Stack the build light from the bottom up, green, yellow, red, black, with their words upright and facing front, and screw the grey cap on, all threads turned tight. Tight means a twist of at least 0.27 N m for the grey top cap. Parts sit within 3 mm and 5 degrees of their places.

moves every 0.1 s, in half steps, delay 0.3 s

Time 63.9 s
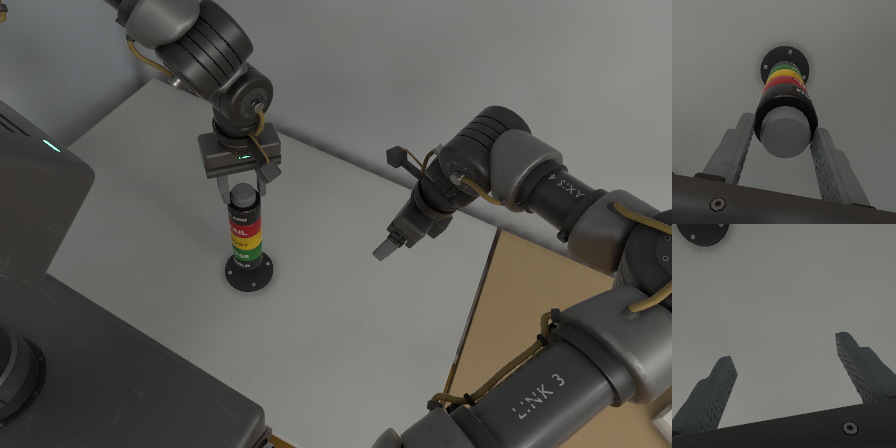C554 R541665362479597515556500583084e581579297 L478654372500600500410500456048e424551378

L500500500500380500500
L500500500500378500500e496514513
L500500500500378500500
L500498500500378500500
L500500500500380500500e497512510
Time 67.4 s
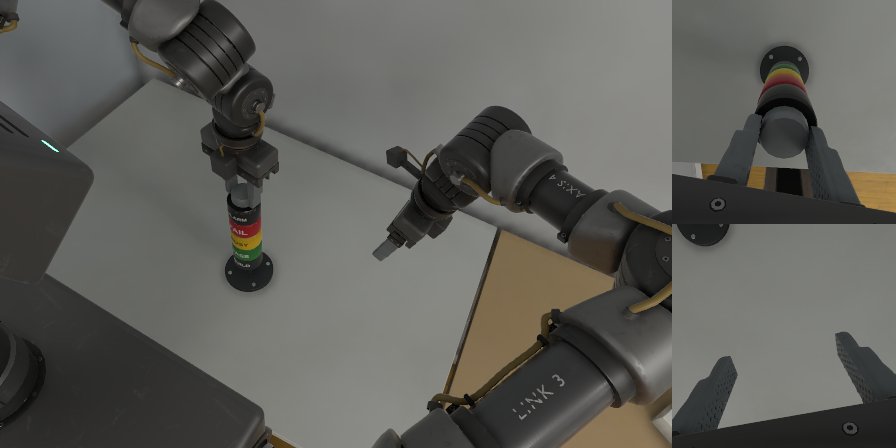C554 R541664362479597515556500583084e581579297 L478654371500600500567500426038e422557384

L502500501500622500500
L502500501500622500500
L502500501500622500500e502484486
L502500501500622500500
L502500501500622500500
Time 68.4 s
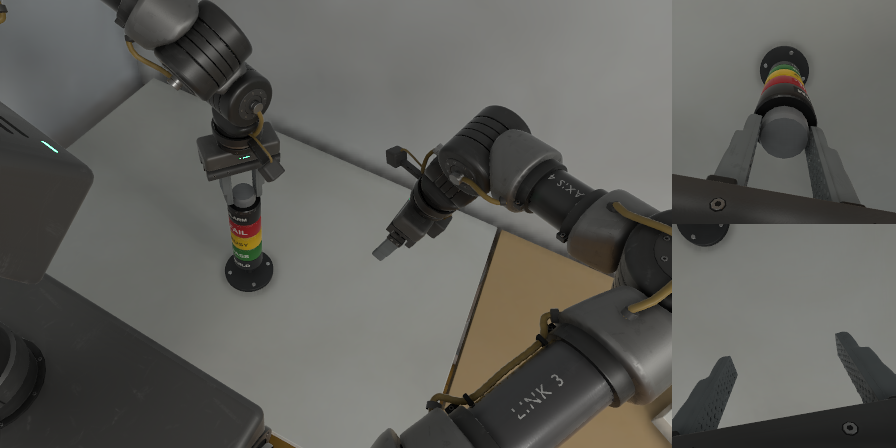C554 R541664362479597515556500583084e581579297 L478655372500600500403500477038e424550377

L500500500500574500500
L500500500500522500500
L500500500500472500500
L500500500500438500500
L500500500500408500500
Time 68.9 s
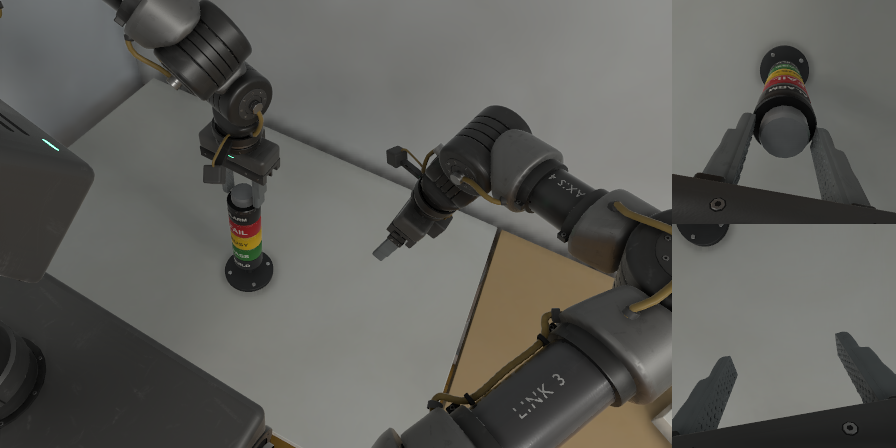C554 R541664362479597515556500583084e581579297 L478655372500600500413500549048e425548375

L500500500500390500500
L500498500500380500500e495512511
L498500499500378500500
L500500500500378500500
L500500500500378500500e496512513
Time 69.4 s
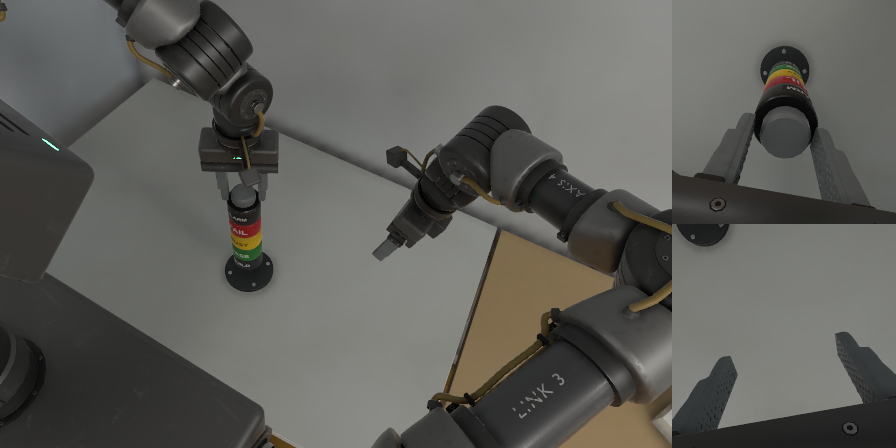C554 R541664362479597515556500583084e581579297 L478655372500600500401500485048e424550377

L500500500500380500500
L500500500500378500500
L500500500500378500500e496512513
L500500500500378500500
L498500499500380500500
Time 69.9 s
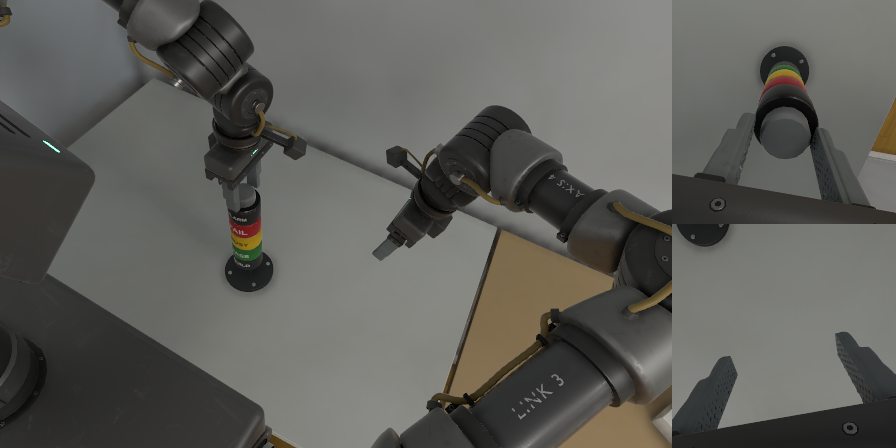C554 R541664362479597515556500583084e581579297 L478655372500600500463500407048e423553380

L498500499500380500500e497512512
L500500500500380500500
L500500500500378500500
L501500498500378500500
L500500500500378500500e500510508
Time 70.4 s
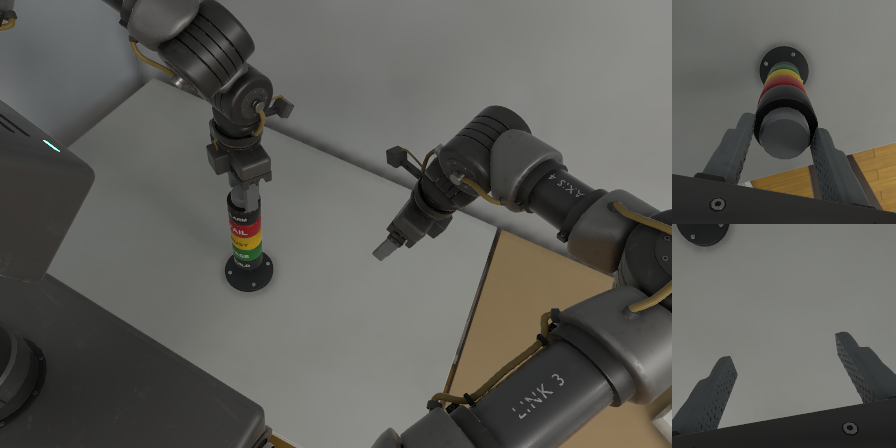C554 R541664362479597515556500583084e581579297 L478655372500600500562500421048e422557384

L500500500500378500500
L500498500500378500500
L499500498500378500500
L500500500500378500500e500512506
L500500500500378500500
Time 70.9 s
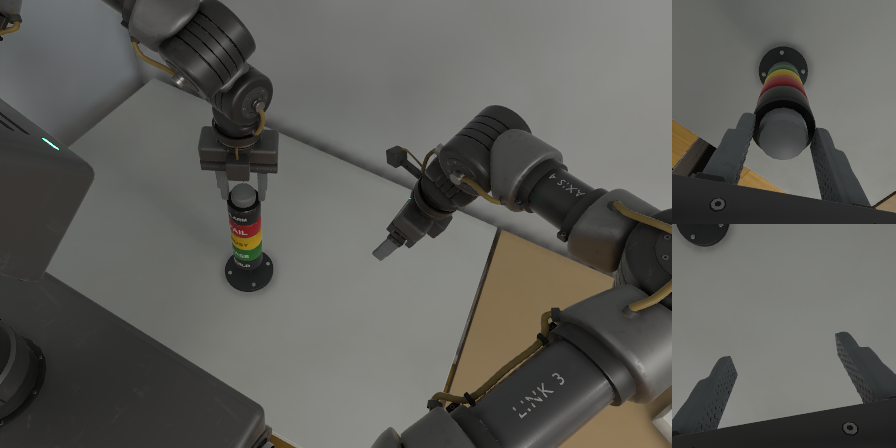C554 R541664362479597515556500583084e581579297 L478655372500600500599500513048e422560386

L500500500500386500500
L498500499500424500500
L500500500499466502500
hold
L500500500500500500500
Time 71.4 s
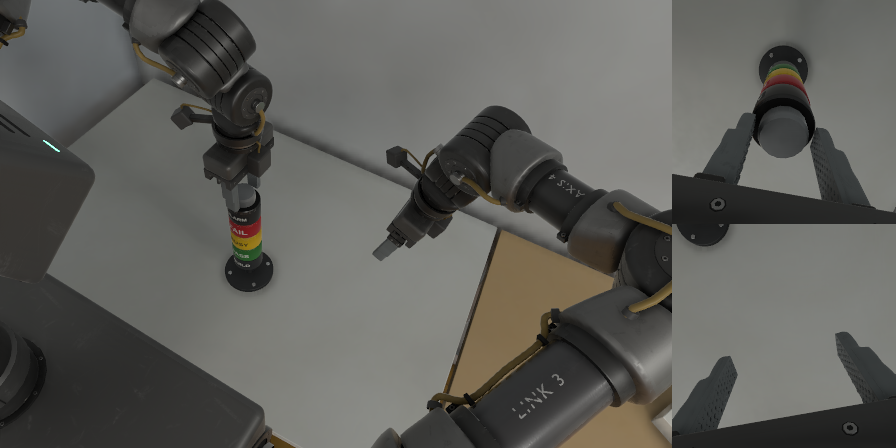C554 R541664362479597515556500583084e581579297 L478655372500600500543500590048e421564389

hold
hold
L498500499500502500460
L500500500500508500460
L501500498500534500460
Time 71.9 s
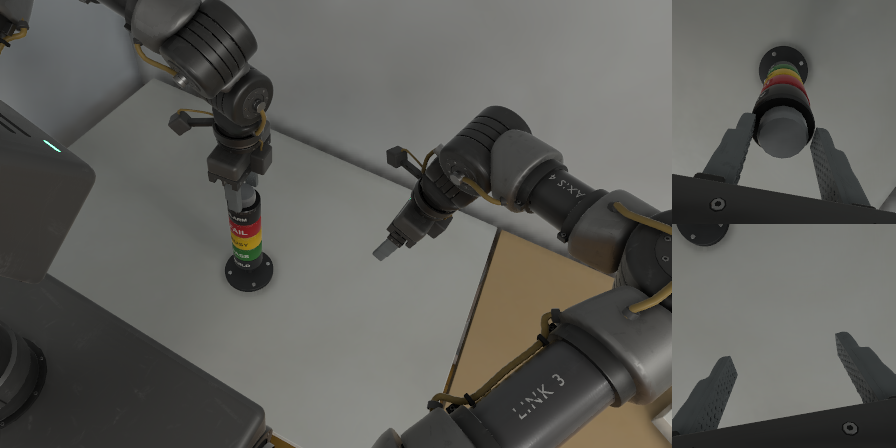C554 R541664362479597515556500583084e581579297 L478655372500600500536500593048e422564389

L502498501500562500461e500488492
L500498500500592500500
L500498500500612500500
L500498500500620500500e501484490
L500498500500620500500
